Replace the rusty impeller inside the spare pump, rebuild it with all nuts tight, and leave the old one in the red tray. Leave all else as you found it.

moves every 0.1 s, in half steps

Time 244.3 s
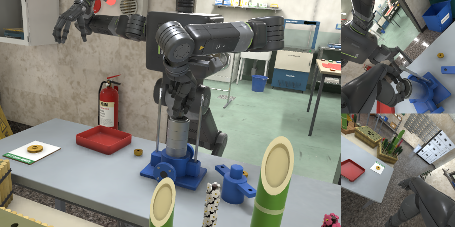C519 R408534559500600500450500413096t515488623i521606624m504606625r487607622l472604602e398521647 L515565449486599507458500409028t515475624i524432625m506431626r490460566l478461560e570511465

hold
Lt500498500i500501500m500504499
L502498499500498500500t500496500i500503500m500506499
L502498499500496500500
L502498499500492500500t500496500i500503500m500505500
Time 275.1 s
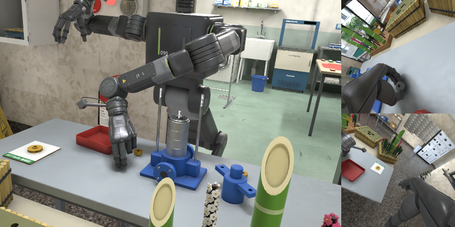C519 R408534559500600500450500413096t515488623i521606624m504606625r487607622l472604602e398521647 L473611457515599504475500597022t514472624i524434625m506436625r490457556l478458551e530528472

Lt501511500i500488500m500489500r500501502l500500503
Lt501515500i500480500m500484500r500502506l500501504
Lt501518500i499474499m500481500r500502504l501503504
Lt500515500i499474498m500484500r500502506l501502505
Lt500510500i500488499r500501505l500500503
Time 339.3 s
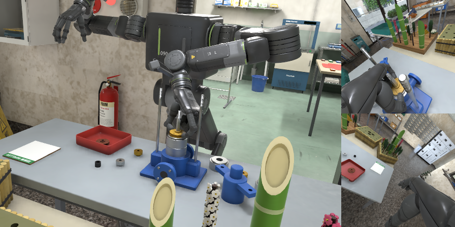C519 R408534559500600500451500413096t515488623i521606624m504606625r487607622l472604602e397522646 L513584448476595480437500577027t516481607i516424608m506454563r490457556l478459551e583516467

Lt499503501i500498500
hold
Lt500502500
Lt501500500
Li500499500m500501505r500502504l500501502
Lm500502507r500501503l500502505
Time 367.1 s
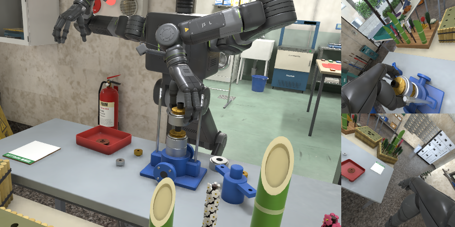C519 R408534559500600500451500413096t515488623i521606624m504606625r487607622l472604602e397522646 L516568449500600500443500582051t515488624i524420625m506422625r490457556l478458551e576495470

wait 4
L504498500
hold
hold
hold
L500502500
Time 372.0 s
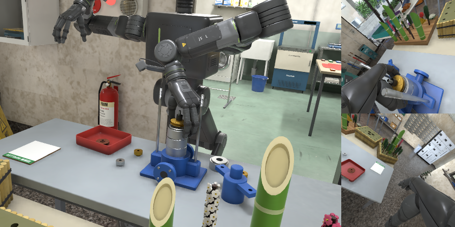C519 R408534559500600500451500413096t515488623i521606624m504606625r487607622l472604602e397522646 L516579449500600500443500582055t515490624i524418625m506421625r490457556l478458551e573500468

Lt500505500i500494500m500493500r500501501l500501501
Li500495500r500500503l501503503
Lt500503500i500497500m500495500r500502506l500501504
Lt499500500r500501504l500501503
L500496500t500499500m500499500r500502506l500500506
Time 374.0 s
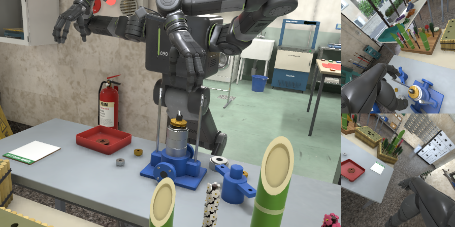C519 R408534559500600500451500413096t515488623i521606624m504606625r487607622l472604602e397522646 L514546449500600500440500580065t515494624i524413625m507413625r490460566l478460559e577485475

L502500499
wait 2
L502514499500496500500t500497500i500503500m500503500
L502532499500492500500i500502500m500501500
L502554499t500490500i499505500m500505500r500500499l501500499
L502568499500496500500t500496500i500503500r499500500l501500501
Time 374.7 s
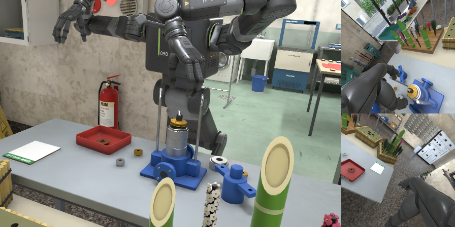C519 R408534559500600500451500413096t515488623i521606624m504606625r487607622l472604602e397522646 L514551449500600500437500578060t515490624i524415625m507415625r490460566l478460559e575487473

L502578499t500492500i500504500m500504500r500500499l501500500e489528485
L502578499t500502500i500501500m500501500r500500501l500500501e487528486
L502566499t500502500
L502552499
L502536499
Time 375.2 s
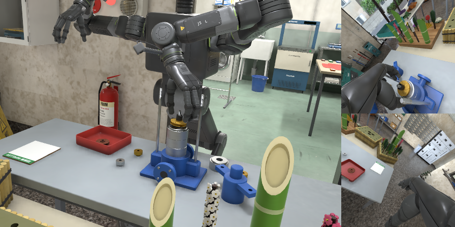C519 R408534559500600500451500413096t515488623i521606624m504606625r487607622l472604602e397522646 L514569449500600500437500577054t515488624i524418625m506418625r490460566l479461560e572494470

L502526499
L502514499
hold
hold
hold
Lt500497500i500503500m500503500
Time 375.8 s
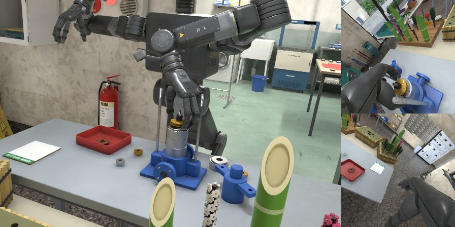C519 R408534559500600500451500413096t515488623i521606624m504606625r487607622l472604602e397522646 L515572449500600500437500577054t515488624i524418625m506418625r490460566l479460560e572496469

Lt500492500i500508500m500508500
Lt500488500i500512500m500512500
Lt500496500i500502500m500501500r500500499
Lt500492499i500502499m500501499r500500497l500500498
Lt501487497i499503499m500503498
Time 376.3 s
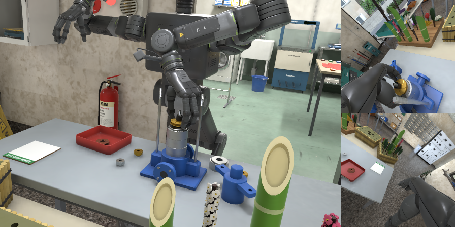C519 R408534559500600500451500413096t515488623i521606624m504606625r487607622l472604602e397522646 L514572449500600500437500577042t515482625i524425625m507425625r490460565l479460559e572496469

Lt501486497i499505499r500500497l501500497
Lt501486497i499507499m500506499r500500497
Lm500507499r500500497l501499498
L504498498500504500500r500500497l500500498
L502498499500510500500t500486498r500500497l500500498
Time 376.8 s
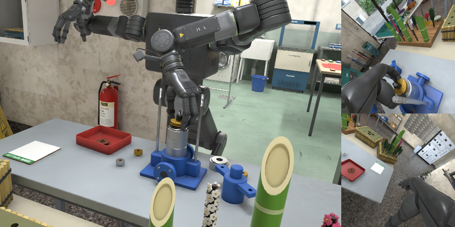C519 R408534559500600500451500413096t515488623i521606624m504606625r487607622l472604602e397522646 L514572449500600500438500579039t516481624i523426625m507426625r490460561l479460555e572496469

L502498499500512500500m499505499l500500498
L502498499500512500500r500499497l500499498
L502502499
L502506499i500506499l500499498
L504510498
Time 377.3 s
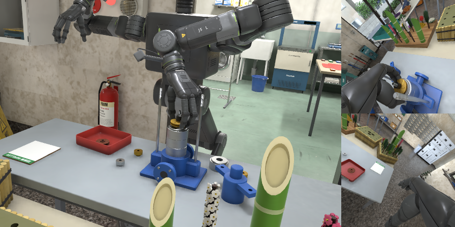C519 R408534559500600500451500413096t515488623i521606624m504606625r487607622l472604602e397522646 L514573449500600500443500582039t515481624i524426625m506426625r490459557l478459552e573496469

L504510498r499499499l500499498
hold
hold
Lr500499499
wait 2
Lt500493499i500503500m500503500
Lt500499500i500501500m500501500
Lt500501500i500499500m500499500
Lt500501500i500498500m500498500
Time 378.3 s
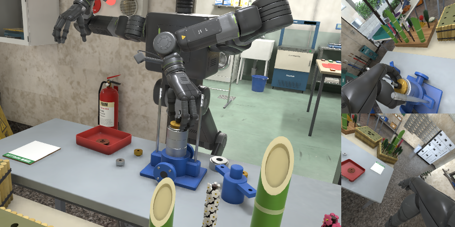C519 R408534559500600500451500413096t515488623i521606624m504606625r487607622l472604602e397522646 L515574449500600500443500582041t515482625i524426625m506426625r490458556l478458551e573497469

Lt500502500i500497500m500497500
Lt500502500i500497500m500497500
Lt500506500i500494500m500494500r500501502l500501503
Lt500505500r500502506
Lt500503500r500501505l501502506
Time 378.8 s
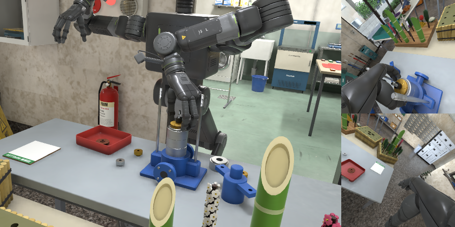C519 R408534559500600500451500413096t515488623i521606624m504606625r487607622l472604602e397522646 L515574449500600500443500582053t515488625i524420625m506420625r490459558l478459553e573497469

Lr500501503l500501504
L500490500r500500502l500500503
L500472500r500500502l500500502
L502446499r500500502e509472511
L502422499r500500502e514456518
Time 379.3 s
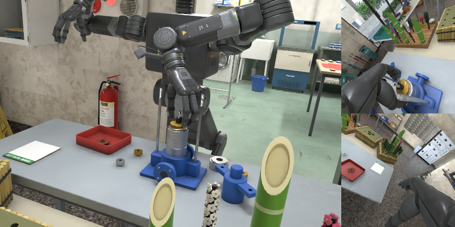C519 R408534559500600500451500413096t515488623i521606624m504606625r487607622l472604602e397522646 L514569449500600500443500582055t515488625i524419625m506419625r490459563l478460558e574495470

L502402499r500500502l501500501
L500390500r500500502
L503398501500498500500r500500502
L502412499500494500500l500501501
L502450499502492499500
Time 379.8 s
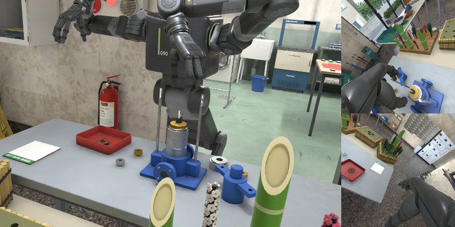C519 R408534559500600500451500413096t515488623i521606624m504606625r487607622l472604602e397522646 L515545449500600499442500581055t515488625i524419625m506419625r490460566l479460559e577485475

L502496499
L501520497
hold
hold
hold
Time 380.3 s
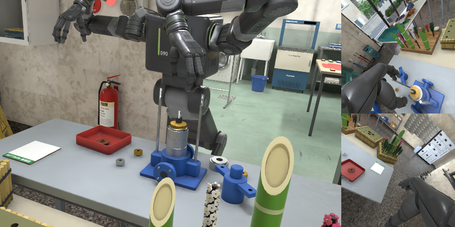C519 R408534559500600500451500413096t515488623i521606624m504606625r487607622l472604602e397522646 L515546448500600500440500580055t515488625i524419625m506419625r490460566l478461560e577485475

L508484503t500503500i500497500m500497500e508488508
L519470509498502501500t500507500i500492500m501492500
L548468520498508501500
L579480531500514500500
L600498539502518499500m500498500
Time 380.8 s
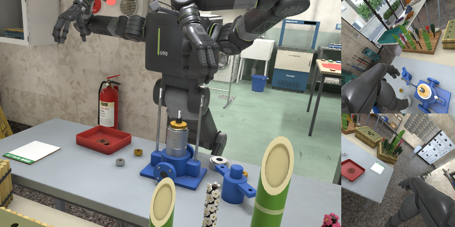C519 R408534559500600500451500413096t515488623i521606624m504606625r487607622l472604602e397522646 L525541453500600500445500584069t515495625i524411625m507411625r490460566l478461560e587484478

L606514541502520499500
L598536540500520500500e617554538
L590556535500522500500e610568541
L569578528502524499500e591574536
L551594521502524499500
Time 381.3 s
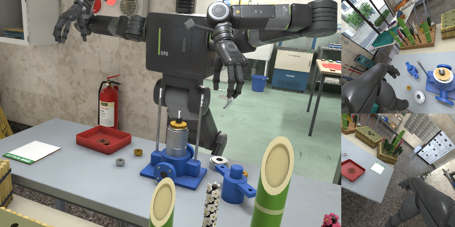C519 R408534559500600500451500413096t515488623i521606624m504606625r487607622l472604602e397522646 L545551461500600500460500592069t515495625i524411625m507411625r490460566l478461560e614498487

L530604513500520500500
L516610506500518500500
L504614500500516500500e513564499
Re500498500 L501614497500512500500e504562494
L501610497500506500500e493550490
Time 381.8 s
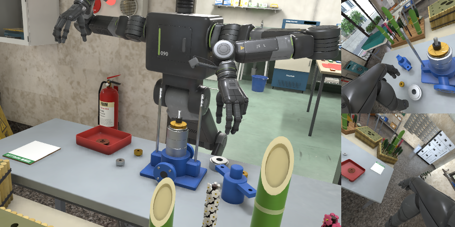C519 R408534559500600500451500413096t515488623i521606624m504606625r487607622l472604602e397522646 L549578463500600500474500597069t515495625i524411625m507411625r490460566l478461560e621515489

L501598497e487538486
L500578500e487528486
L498552501
L499526498
hold
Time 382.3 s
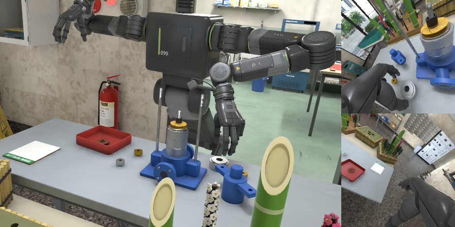C519 R408534559500600500451500413096t515488623i521606624m504606625r487607622l472604602e397521647 L550596463500600500475500597069t515495625i524411625m507411625r490460566l478461560e618521486

L499500498
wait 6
L499514498
L499528498
L501542497e490522493
L501548497e490526493
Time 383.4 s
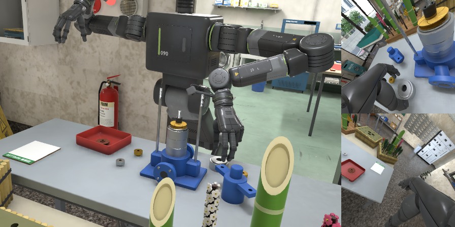C519 R408534559500600500451500413096t515488623i521606624m504606625r487607622l472604602e397521647 L550602463500600500475500597069t515495625i524411625m507411625r490460566l478461560e617523485

L501546497
L499540498
L500530500
L500524500
hold
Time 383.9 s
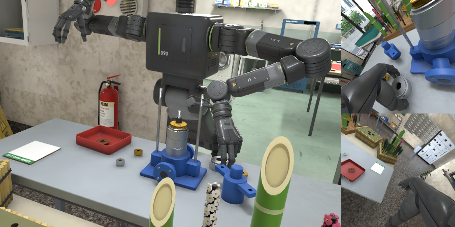C519 R408534559500600500451500413096t515488623i521606624m504606625r487607622l472604602e397521647 L550609463500600500475500597069t515495625i524411625m507411625r490460566l478461560e614527483

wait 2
Lt500498500i500504500m500503500
Lt500492500i500509500m500508500
Lt500489500i500513500m500512500
Lt500489500i500506500m500511500
Lt500502500i499500500m500505500
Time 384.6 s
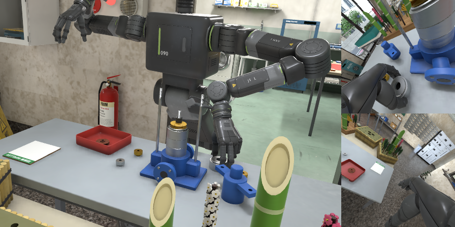C519 R408534559500600500451500413096t515488623i521606624m504606625r487607622l472604602e397521647 L550610463500600500475500597054t515489625i524419625m507420625r490460566l478461560e614527483

Lt500497500i499502500m500501500
Lt501488499i499507500m500504499r500500498l501499498
Lt501478497i499511499m500508498r500500497
Lt501477497m500509498l501500497
Lt501476496i499513498m499511497r500500497l500500498
Lt502477496r500500497l500500498
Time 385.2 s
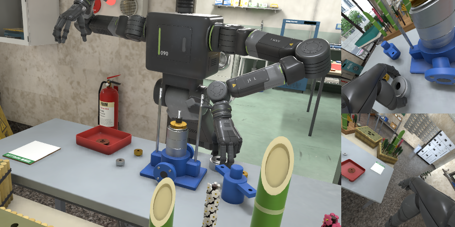C519 R408534559500600500451500413096t515488623i521606624m504606625r487607622l472604602e397521647 L550610463500600500475500597052t515488624i524420625m506421625r490460562l479460556e614527483

L499492498l500500498
L499484498r500500497l501499498
L499472498
L500464500r500499497l500499498
L500440500
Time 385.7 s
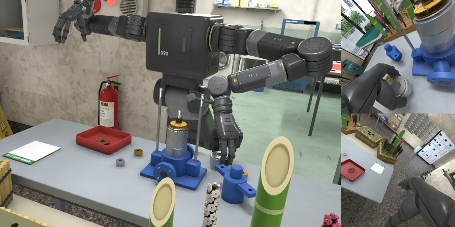C519 R408534559500600500451500413096t515488623i521606624m504606625r487607622l472604602e397521647 L550605463500600500475500597052t515488624i524420625m506421625r490459559l479459553e616526484

L499416498
L500396500r500499498l500499498
L500386500e522466521
L500382500500498500500
L499380498500494500500r499499499
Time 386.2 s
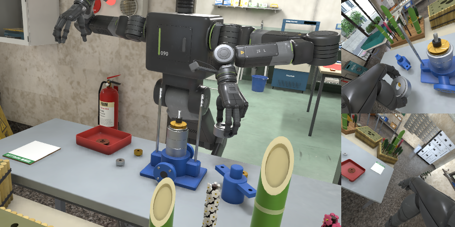C519 R408534559500600500451500413096t515488623i521606624m504606625r487607622l472604602e397521647 L550578463500600499474500597052t515488624i524420625m506421625r490458556l478458551e621519489

L497382497502488499500
L491384495502484499500
L480384489500480500500
L465390485500478500500e441442461
L443404475500476500500e418424453
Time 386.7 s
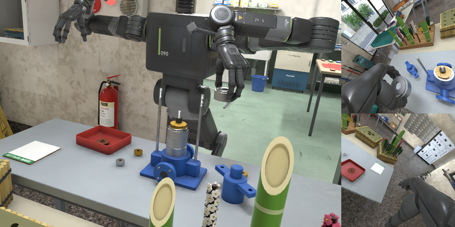C519 R408534559500600500451500413096t515488623i521606624m504606625r487607622l472604602e397521647 L545551461499600500460500592052t515488624i524420625m506421625r490458556l478458551e616510485

L423420469502476499500e402406456
L406444461502478499500e388400464
L398464458499478498500e380398477
L395488455497480499500e376418483
L401508459498482501500e384456481
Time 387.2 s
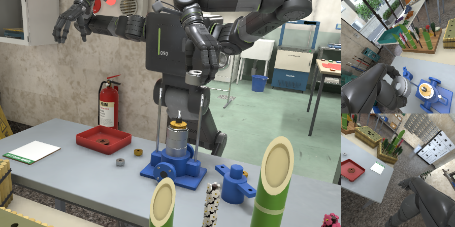C519 R408534559500600500451500413096t515488623i521606624m504606625r487607622l472604602e397521647 L524541453501600500445500583052t515488624i524420625m506421625r490458556l478458551e589487477

L430544470e416498478
L464574483500494500500
L490576491
L501556497
L503526501
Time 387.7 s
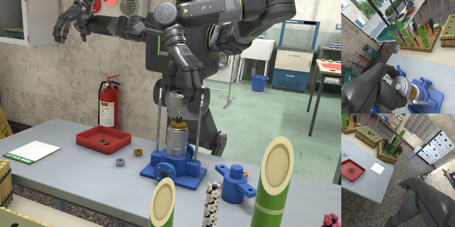C519 R408534558500600500451500413096t515488623i521606624m504606625r487607622l472604602e397522646 L514556448501600500440500580052t515488624i524420625m506421625r490458556l478458551e575490472

hold
hold
hold
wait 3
L504498500
hold
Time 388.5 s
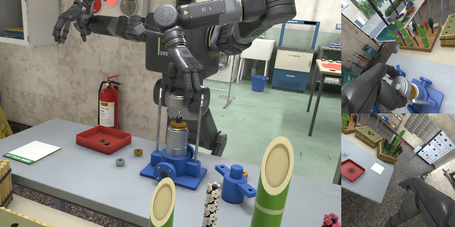C519 R408534559500600500451500413096t515488623i521606624m504606625r487607622l472604602e397522646 L514556449500600500440500580052t515488624i524420625m506421625r490458556l478458551e576491472

hold
hold
L502514499
L502532499
L504550498
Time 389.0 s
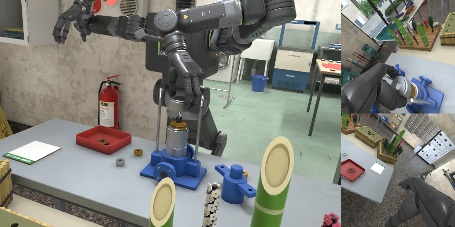C519 R408534559500600500451500413096t515488623i521606624m504606625r487607622l472604602e397522646 L515560449500600500440500580052t515488624i524420625m506421625r490458556l478458551e576492471

L504554498e494518492
L502552499
L500540500
L500528500
L502518499
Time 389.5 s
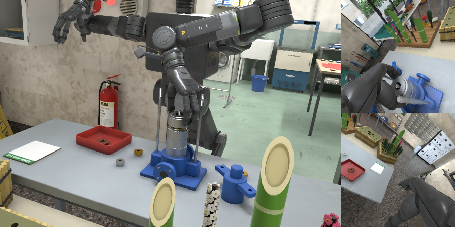C519 R408534559500600500451500413096t515488623i521606624m504606625r487607622l472604602e397521647 L515571448501600500440500580052t515488624i524420625m506421625r490458556l478458551e574497469

L502514499
L502512499
L502508499
Li498513498m501510498
hold
hold
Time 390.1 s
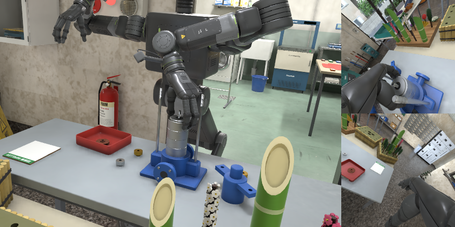C519 R408534559500600500451500413096t515488623i521606624m504606625r487607622l472604602e397521647 L515573448500600500440500580052t515488624i523420625m506421625r490458556l478458551e573498469

Lt500488499i499507499m500505499
Lt499500500i501500500m499500500
Lt500501500i500499500m499499500
Lt500501500i500498500m500498500
Lt500501500i500498500m500498500
Lt500502500i500497500m500497500
Lt500505500i500495500m500494500r500500503l500502502
Lt500503500r500501504l501502503
Lr500502507l501502506
hold
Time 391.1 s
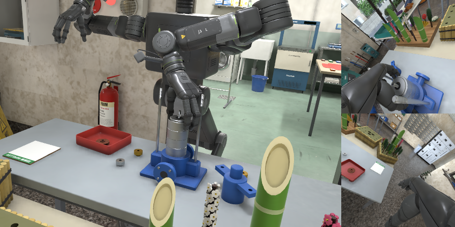C519 R408534559500600500451500413096t515488623i521606624m504606625r487607622l472604602e397521647 L515573448501600500440500580066t515494624i524413625m506413625r490459560l479460554e573498469

L500488500r500500504
L500470500r500500502l500500502
L502442499t500499500r500500502l500500502
L503414501e518460516
L502394499r500500502e516450521
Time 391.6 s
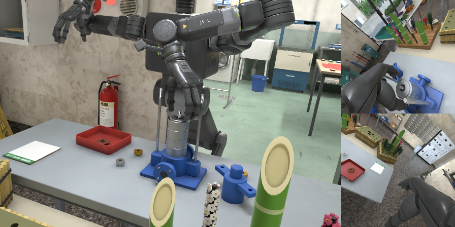C519 R408534559500600500451500413096t515488623i521606624m504606625r487607622l472604602e397521647 L515566448500600500440500580066t515494624i524413625m506413625r490459565l478461559e575494471

L500384500e517448523
L482394504502502499500e493454518
L448420510502508499500e456448519
L415452516503512497500e420450518
L394480518504516494500e396466513
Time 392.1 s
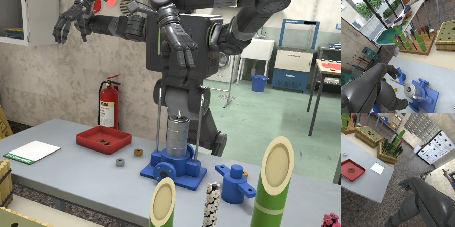C519 R408534559500600500451500413096t515488623i521606624m504606625r487607622l472604602e397522647 L506541450501600501444500583065t515493624i524413625m506413625r490459566l478461559e569482476

L387504522503518492500e390490507
L387524522503520492500e391510505
L399546519504522494500e399524503
L412566515504524494500
L433588512504524494500
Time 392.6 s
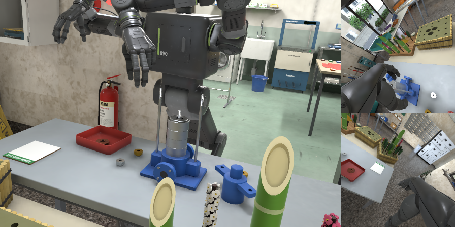C519 R408534559500600500451500413096t515488623i521606624m504606625r487607622l472604602e397521646 L480549455508600504459500591065t515493624i524413625m506413625r490459566l478461559e543484477

L454604509504522494500
L476612504502520495500
L490618502501518493500
L498618501502514495500
L501616502501508497500
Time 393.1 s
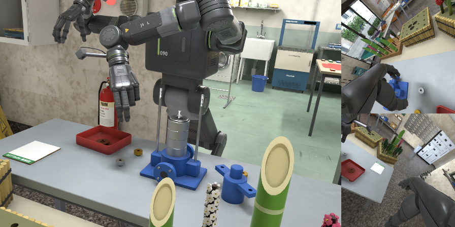C519 R408534559500600500451500413096t515488623i521606624m504606625r487607622l472604602e397521646 L473576457515599504474500597065t515493624i524413625m506413625r490459566l478461559e533499474

L502614499e485584487
L502610499e490596487
L504596500e494584492
L504568500
L502538499
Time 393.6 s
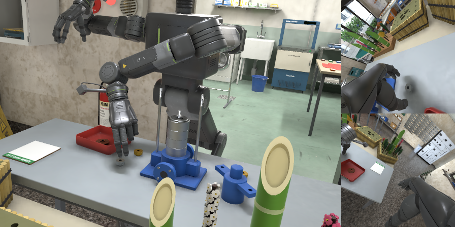C519 R408534558500600500451500413096t515488623i521606624m504606625r487607622l472604602e397521646 L474601457516599504475500597065t515493624i524413625m506413625r490459566l478461559e531518472

hold
L502502499
hold
hold
L500502500t500495500i500506500m500506500
L499508498t500489500i500512500m500511500
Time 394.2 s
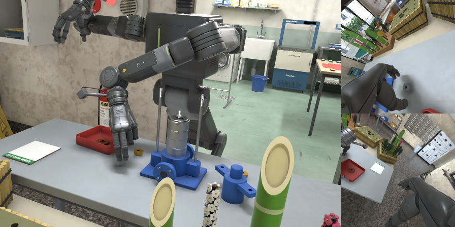C519 R408534559500600500451500413096t515488623i521606624m504606625r487607622l472604602e397521646 L473603456515599504475500597064t515493624i524414625m506414625r490459566l478461559e530520472

L499510498t500488500i500512500m500512500
L500510500t500489500i500510500m500511500e502518499
L500510500t500497500i500505500m500505500e504524498
L502512499t500498500i500503500m500503500e508524499
L502510499t500501500i501500500
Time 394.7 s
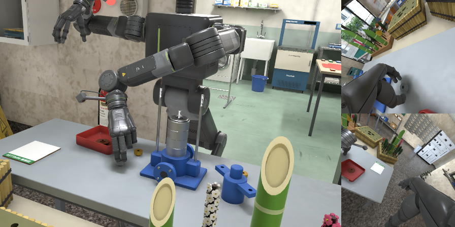C519 R408534559500600500451500413096t515488623i521606624m504606625r487607622l472604602e397521646 L473606456516599504475500597038t515481624i524428625m506428625r490459566l478461559e531524472

L502510499t501494499i500503499m500503499r500500499
L503512501t500498500i500501500m500501500r500501500
L503512501t500495500i499502500m500502500
L503514501t501489498i499506500m500505499r500500498l500500498
L502516499t500501500i500499500m500499500r500499500l500500501
